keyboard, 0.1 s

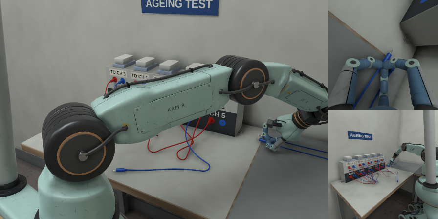R 358 540 837, -41 79 46, 39 -30 87, 1, tips 0 -9 131, 6 3 130, -7 7 132. Base. Camera 546, -1 43 90, 100 3 0

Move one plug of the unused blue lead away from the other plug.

> r4 x1 index -1 -1 -1 middle 1 0 -1
